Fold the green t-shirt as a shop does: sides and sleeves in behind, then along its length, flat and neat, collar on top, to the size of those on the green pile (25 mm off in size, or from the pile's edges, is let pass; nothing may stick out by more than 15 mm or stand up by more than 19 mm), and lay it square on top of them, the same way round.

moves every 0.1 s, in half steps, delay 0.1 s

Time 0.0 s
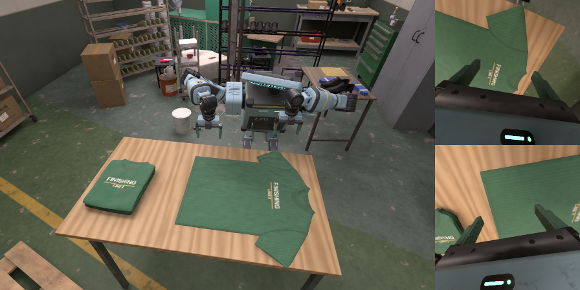C540 R489699501500600500600500494110e462645572 L594690500500600499600500494110e669651514

hold
R498502500500498500500 L504502497500498500500
R494504499500494500497 L507506495500494500497
R490510500500490500500 L512512490500490500500
R488512500500488500497 L516518487500488500497
R484516499500484500500 L522524484500484500500
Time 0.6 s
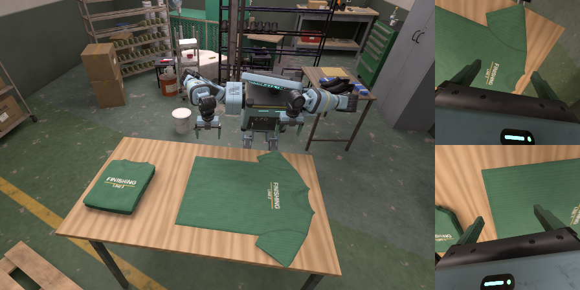C540 R487700501500600500600500500104e461646572 L596692498500600499600500499104e670652514

R480520500500480500496 L527528481500478500497
R478524500500474500500 L530530476500474500500
R475526498500472500497 L532536474500472500496
R475528498500470500500 L534540474500470500500
R475530498500470500496 L534540476500470500496
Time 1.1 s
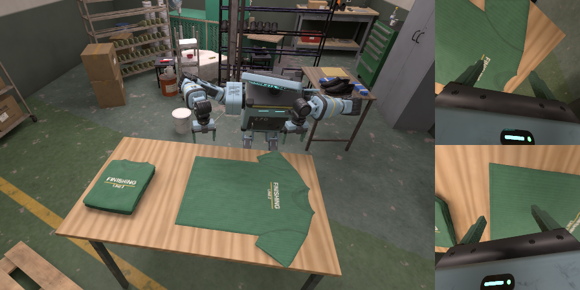C540 R481706501500600500598500522097e457652573 L604701492500600499598501522097e677656514

R477532498500468500500 L530538476500470500500e525512504
R477532498500468500496 L530540476500468500496e519510503
R478532500500470500500 L529540479500468500500
R480532500500470500496 L527542481500468500496
R482534499498468502500 L525540481500470498500
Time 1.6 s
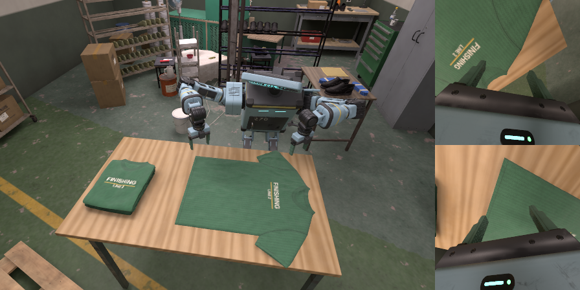C540 R475715500501600500587499550085e454658574 L612712485499600500587501550085e684661514

R482534499498468502496 L523540482500470498496
R484534499500470500500 L521540482500468500500
R484534499500470500496 L522540484500468500496
R486536500500470500500 L520540486500470500500
R488536500500470500496 L516540489500470500497
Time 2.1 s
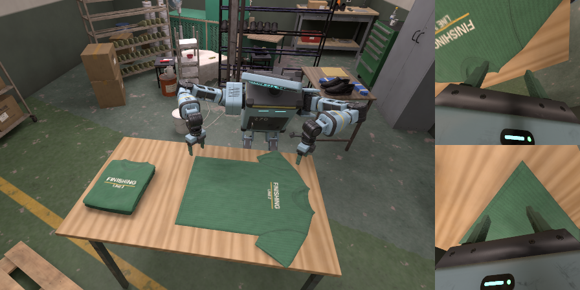C540 R470725500500600500568500574077e451664574 L619723480500600500568500574077e688666514

R488538500500468500500 L514540489500468500500e508510501
R490536500500468500497 L514542489500468500496e506512499
R492538499500470500500 L512542490500470500500e504514497
R494538499500470500496 L511542492500470500496
R492538499500470500500 L509540492500468500500
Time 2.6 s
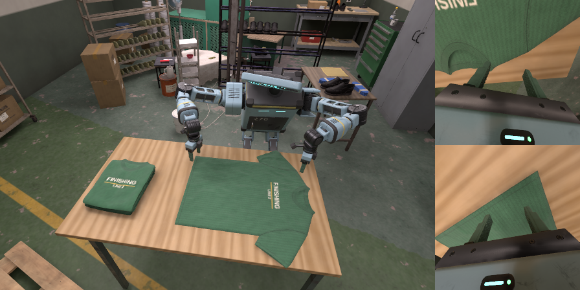C540 R468735500500600500543500590066e450668574 L622735478500600500543500590066e690670513

R494538499500470500497 L507540495500470500497
R496536501500472500500 L506536497500472500500
R498532498498474500500 L504532497500474500500
R498528500500482500500 L502530500500482500500
R500524500500492500497 L500524500500492500497
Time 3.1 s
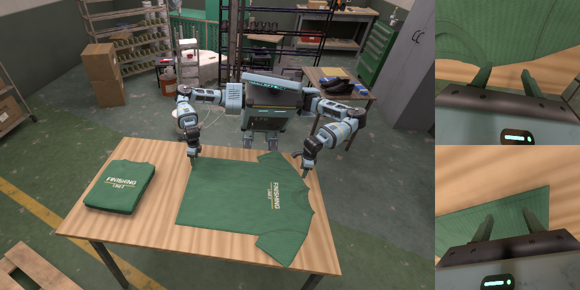C540 R466745500500600500517500599063e449672573 L624745476500600500517500599063e690674512

R500518500 L500518500
R500512500 L500512500
R500508500500500500500 L500508500
hold
hold
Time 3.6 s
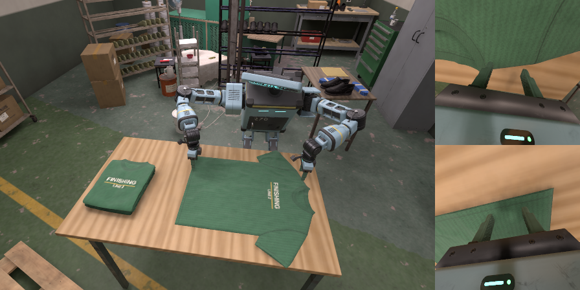C540 R466749500500600500515500599060e449673572 L624749476500600500515500599060e690677512

R500500500 L500500500
R500508500 L500508500
R500518500 L498518500500498498500
R500526500 L496526501
R498528500 L496528501498500500500e493508495
R500526500 L496526501e493508495
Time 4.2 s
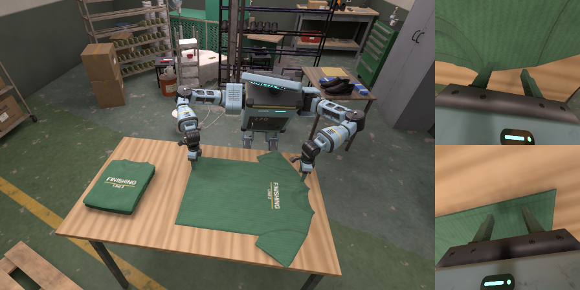C540 R466752500500600500515500599060e449673571 L624752476501600500515500599060e689678511

R500522500 L496520501e493508495
R500512500 L498514500
hold
hold
hold
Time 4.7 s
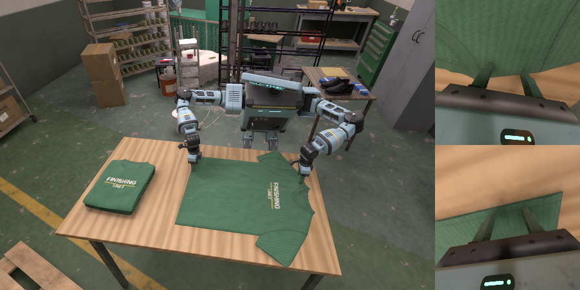C540 R466757500500600500515500599060e449674570 L623757476500600499515501599060e688680510

hold
R500504500 L500502498
R500506500 L500504500
R500506500 L500506500
R500506500 L500508500
R500506500 L500508500
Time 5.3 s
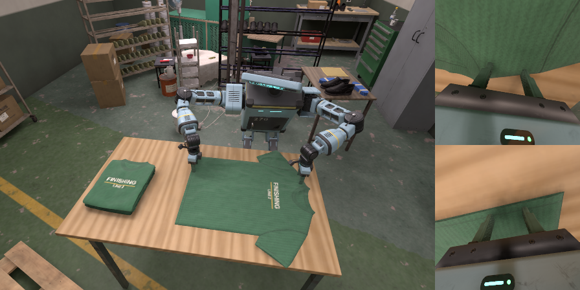C540 R466758500500600500515500599060e449675569 L623758476500600499515501599060e688680510

R500506500500500500492 L500506500500500500492
R500504500 L500506500
L500508500
R500502500
R500506500500500500493 L500508502502500500493
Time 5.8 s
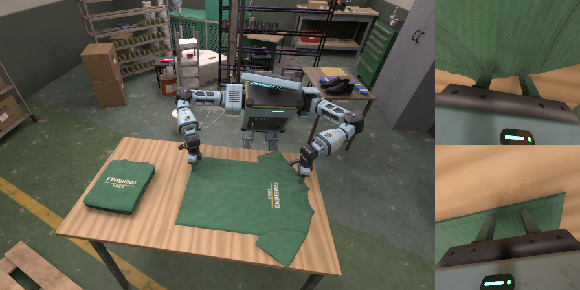C540 R466759500500600500515500599052e449675569 L623759476500600499515501599052e688681510

R500508500
R500506498 L502506502
R500506500
R500506500500500500492 L500508502502500498492
hold
hold
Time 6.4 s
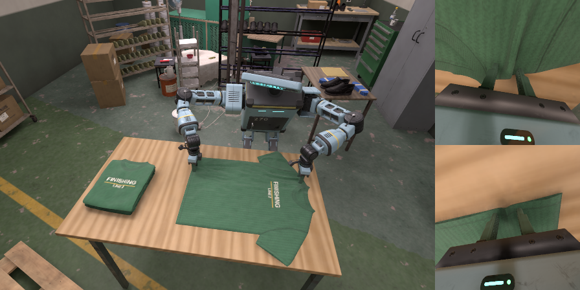C540 R466760500500600500515500599037e449675569 L623759476500600499515501599038e688681510

hold
R500506500500500500493 L500508502502500500493
hold
R500506500500500500497 L502506502500500500497
R500506500502500500490
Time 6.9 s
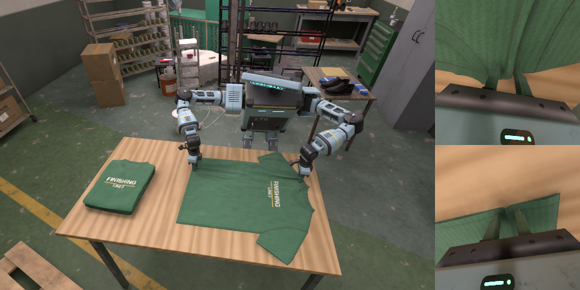C540 R466760500500600500515501599028e449675569 L623759476500600499515501599028e688681510

R498506500502500500495 L500508500502500500495
hold
L500508502502500500497
L500508502502500498490
R500508502500500500492 L502506502502500498495
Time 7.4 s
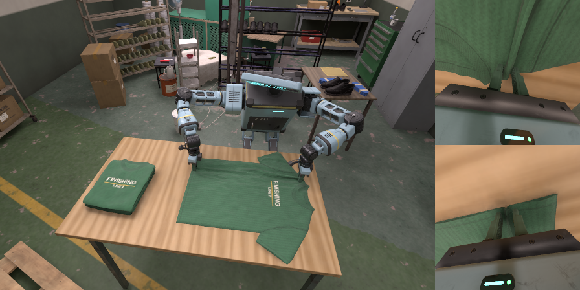C540 R466760500500600500515500599023e450675568 L623759476500600499515501599021e688681510

hold
R498506500 L500508500500500500500
R498506500
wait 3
L502506500
R498508500
hold
R498506502 L500508500
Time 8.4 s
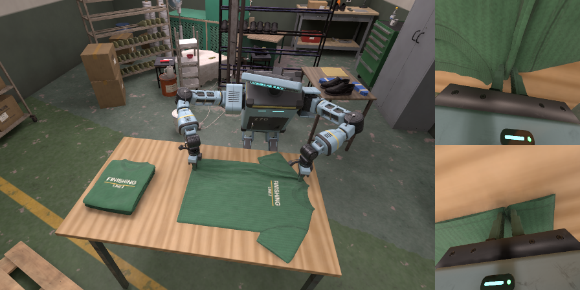C540 R466760500500600500515500599015e450675568 L623759476500600499515501599016e688681510

hold
hold
hold
R498508500
L502506500
hold
hold
R498506502 L500508500
hold
hold
hold
R498508500
hold
L502506500
R498506500
L500508500
hold
hold
R498508500
hold
hold
hold
R498506502
hold
hold
R498508500 L502506500
hold
hold
R498506500 L500508500
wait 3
R498508500
hold
hold
R498506500
hold
hold
R498508502 L502506500
R498508500500500500494 L502506500502500500493
L500508500
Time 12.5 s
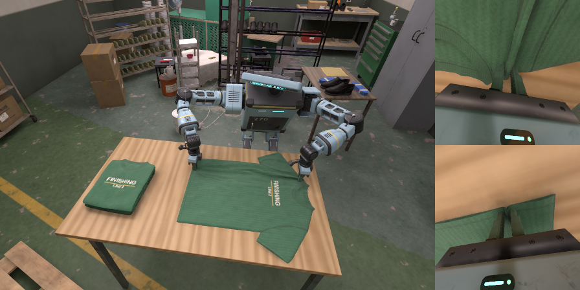C540 R466760500500600500515500599015e450675568 L623759476500600499515501599013e688681510

R498506502500500500494
hold
R498508500502500500495 L500508502500500500495
hold
hold
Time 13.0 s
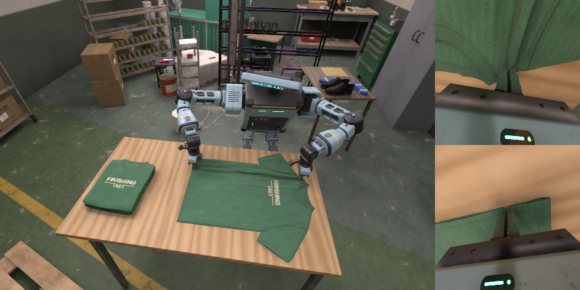C540 R466760500500600500515500599004e449675568 L623759476500600499515501599004e688681510

R498506500 L502506500502500498500
hold
hold
hold
R498500502 L500500500
R498490502 L500492500
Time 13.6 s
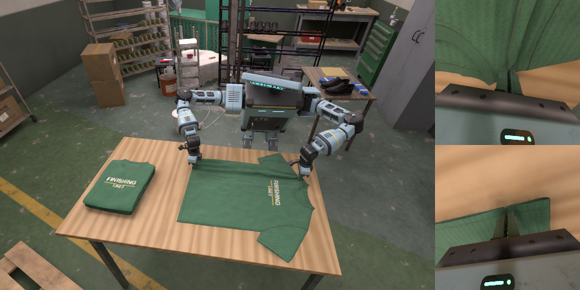C540 R466760500500600500515500599004e450675568 L623759476500600499515501599004e688681510

R500478500 L502480500
R500466500 L502466502
R500456500 L500456502
R500448500 L500450500
R498444500 L500446498
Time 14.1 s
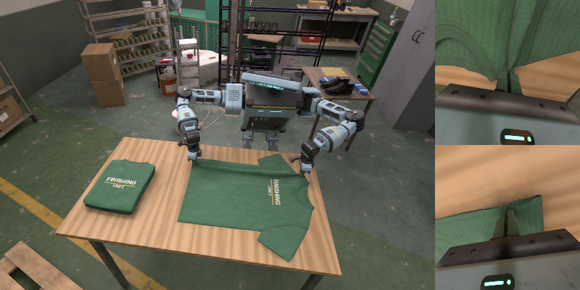C540 R466751500500600500515500599004e449673571 L623750476501600499515501599004e689678511

R498442500 L502444498
R500442500496500501500 L502444498498500500500e502466510
R500444498494500501500 L500444498494500501500
R498444498492500501500 L500442498492500501500
R498442498492500501500 L502444498492500501500
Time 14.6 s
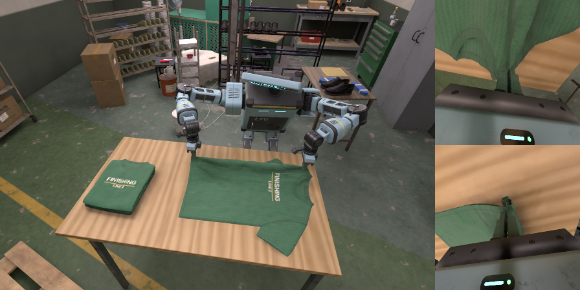C540 R466735500500600497515503599004e449671575 L623735476500600497515503599004e690670514

R500442498492500501500 L500444498492500501500
R500442498492500501500 L500444498492500501500
R498442498492500501500 L500442498494500501500
R498442498494500501500 L502442498494500501500
R500442498492500501500 L501444496492500499500
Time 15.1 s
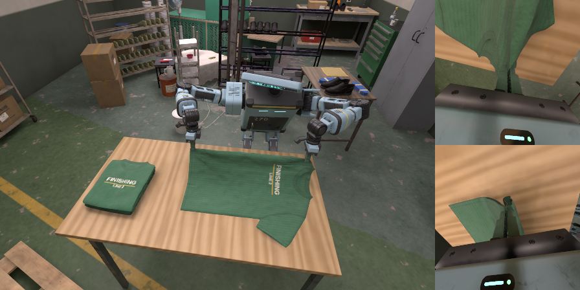C540 R466719499499599489515511598004e448669580 L623719476498599490515510598004e692663517

R500442498492500501500 L499444496492500499500e500470514
R500444498492500501500 L500444498492500501500e499470514
R500446498492500501500 L500448498492500501500
R500454500494500503500 L502456498494500501500e503494506
R500462498496500503500 L500462498494500501500e502502500
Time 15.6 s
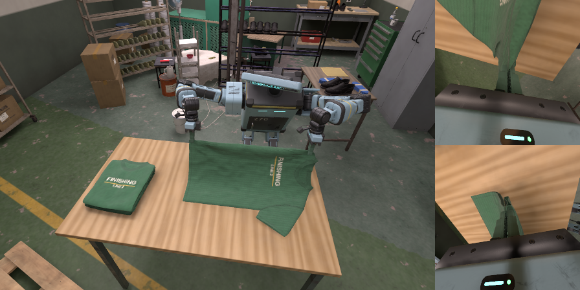C540 R466704499498598482515518597004e449665582 L623704475497598482515518597004e692657521

R500472498496500501500 L500474498e502506498
R498482498496500501500 L500482498
R498492500 L500492500498500500500
L500496500
hold
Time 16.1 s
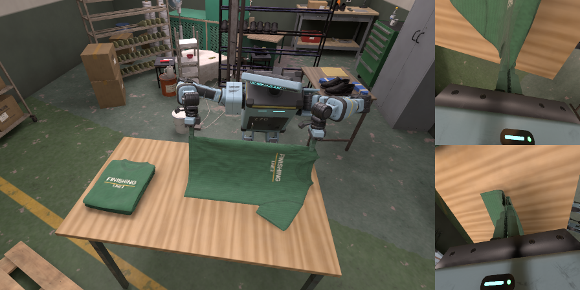C540 R466698499497598480515521597004e450663582 L623698475497598480515521597004e693657520

hold
hold
hold
hold
hold
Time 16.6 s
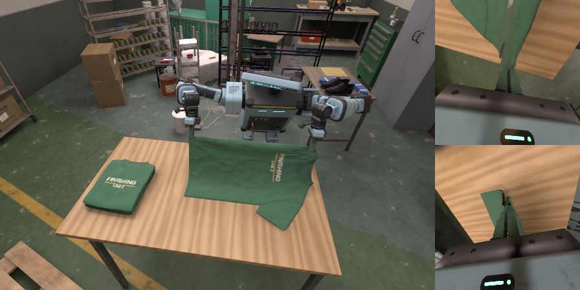C540 R466698499497598480515521597004e450663582 L623698475497598480515521597004e693657521

hold
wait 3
R500492500498500500500 L500492500
R500482500 L500484500498500500500
R500474498496500501500 L502474498494500499500
R502466498494498501500 L502468498494498499500
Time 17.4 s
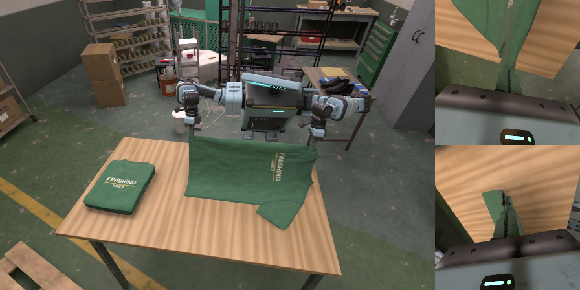C540 R466697499497598479515521597004e450663582 L623697475497598479515521597004e693656521

R502458498492498501500 L502458498492498501500
R504452497490500502500 L504450497490498502500
R506444497490500500500 L506444499490498500500e501494504
R508438497488498500500 L508442499490500500500e499492504
R509438494488498502500 L509440496488498502500
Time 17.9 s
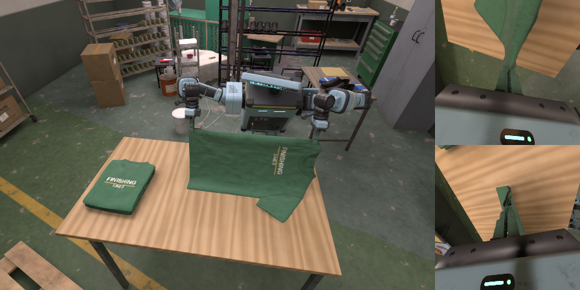C540 R466685498496596472514529595004e452659583 L624685474497596472513529595004e692653523

R513440494488498502500 L511438496488498502500
R515440491488498502500 L516438497488498500500
R515440491488498502500 L518440497488498500500
R519442491488498502500 L518442497488498500500
R521444490488498500500 L520444496488498500500
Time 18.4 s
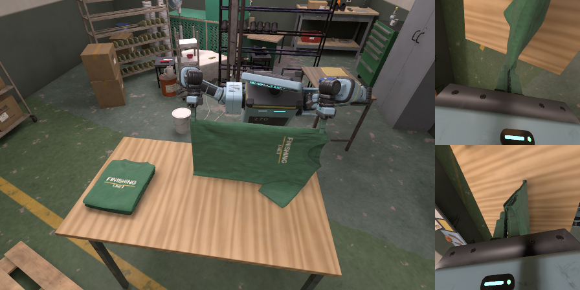C540 R470668496495592461511539591004e455652583 L627668473496592462511539592004e693648526

R523446490488498500500 L524446498488498500500
R525448490486498502500 L526446497486498502500e510496510
R527450489486498502500 L528450499486498502500e512500508
R528450489488498500500 L530452497488498500500
R530452488488498500500e517480491 L532452498488498500500
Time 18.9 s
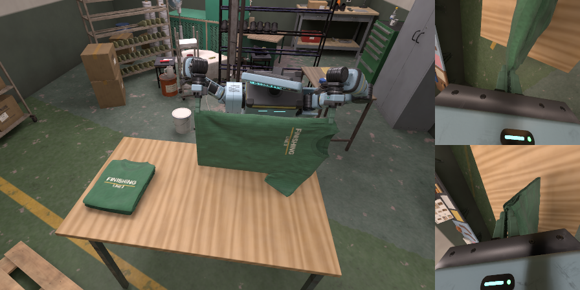C540 R476653493495587451509549586004e460645583 L634653473495587451509549587004e695646530

R532454486488498502500e516480489 L532452498488498500500
R534456486488498502500 L536454498488498502500
R538456485488498500500 L538456497488498502500
R540458485488498500500 L540458499488498500500e514506508
R540460485488498502500 L541458501488498500500e513510504
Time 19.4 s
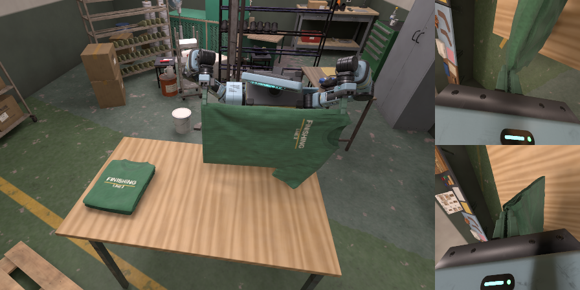C540 R484641490495582443507557581004e465638581 L642641472495582443507557582004e699644534

R542464484488498502500 L544462498488498500500e516506511
R544464484488498500500 L544464498488498500500
R540468487488498500500 L543468500488498502500
R536474487490500502500 L539472501490498502500
R530478488492500501500 L532478498492500499500
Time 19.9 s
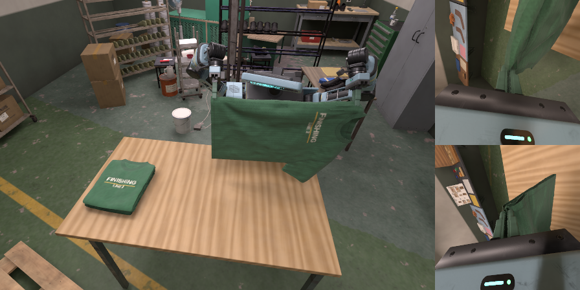C540 R497630485496574433505567574004e471632578 L655630472496574433505567574004e703645537

R525482490494498499500 L526482499494500499500
R519488493494498499500 L518486501494498501500e506508497
R513492496 L514490500e503510491
R508496499
R502498500
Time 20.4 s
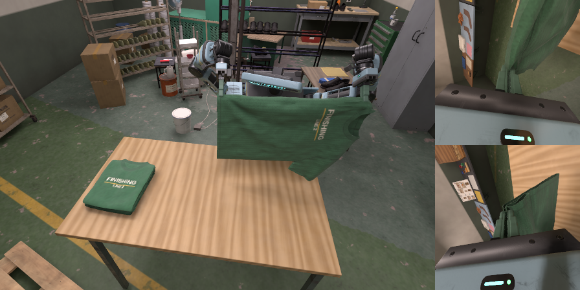C540 R503626483496571429505571571004e475629577 L662625472496571429505571571004e705647538

hold
hold
hold
hold
hold
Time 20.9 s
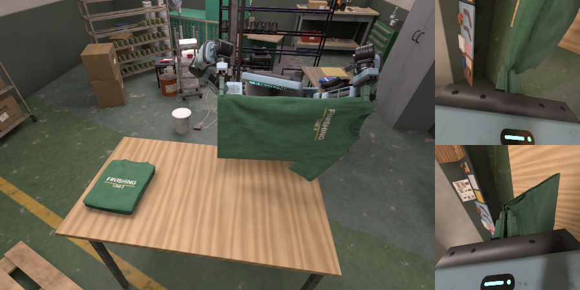C540 R503625483496571429505571571004e475629577 L662625472496571430505571571004e705647538

hold
B500501499
B500503498
B499505496
B499506495
B499506495
B499507494
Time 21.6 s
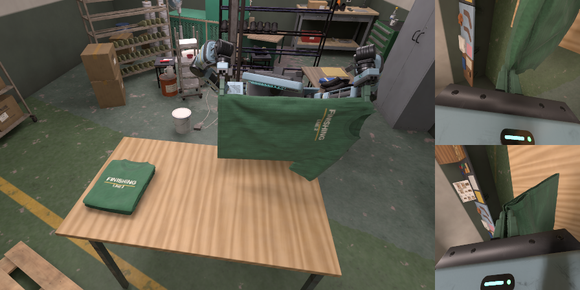C540 R504625484495571430505571571004e477629578 L663625472495571430505571571004e706647537

B498509492
B498511491
B498512491
B498513490
B498514488
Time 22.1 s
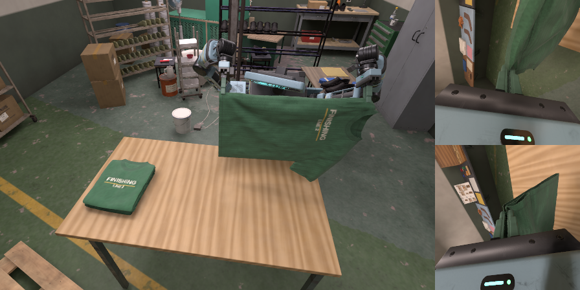C540 R506625487493571430507571570004e481629582 L664625470493571430507571571004e709647534

B498515487
B498517487
B498518486
B497519485
B497520483
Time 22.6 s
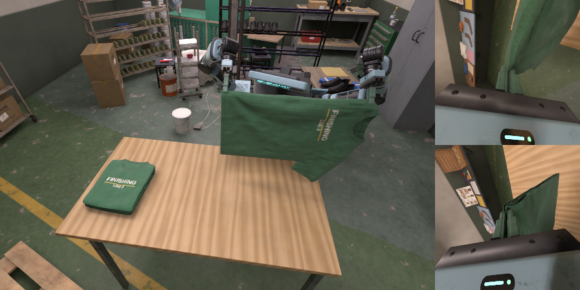C540 R508625492490571430511571570004e489629588 L666625467490571430511571570004e714647529

B497521482
B497522482
L502500500 B496523482
B496524480
B497526479
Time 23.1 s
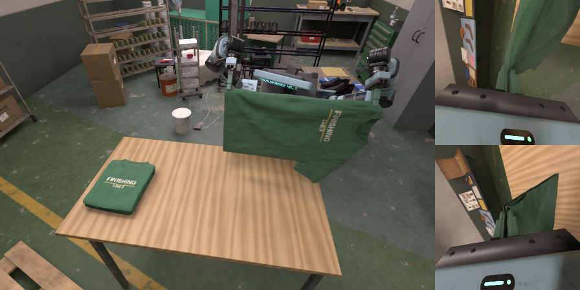C540 R513625499485571431516571569004e500629596 L668626463485571431515570569004e721647521

B497527478
B496527478
B496528477
B496529476
B496530475
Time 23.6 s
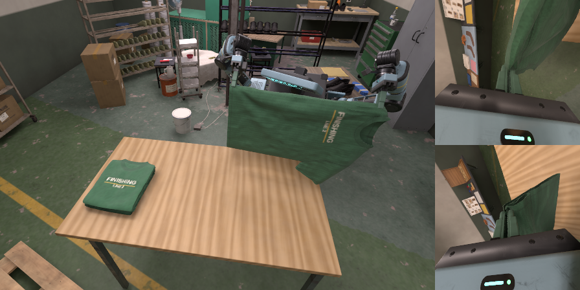C540 R519625507479571433521571567004e514629605 L671625458479571433521571568004e728647512

B496531475
B495532474
B495533474
B495534473
B496534472
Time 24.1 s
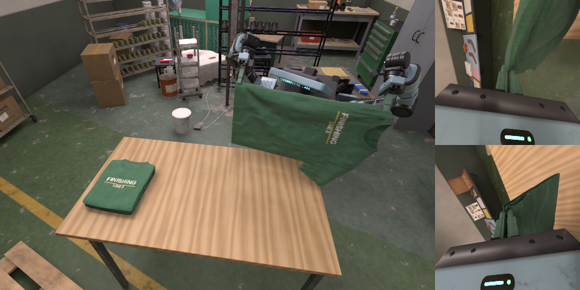C540 R527625515473571435528571565004e532629613 L673625452473571435528571565004e735647499

B496535471
B495536471
B495536471
B495536470
B495537470
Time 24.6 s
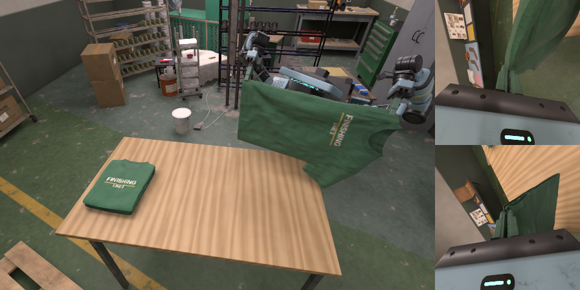C540 R537625524465571438535571562004e552629621 L675625445466571438535571562004e742647485

B495538469
B495539469
B495539468
B495539468
B495540468
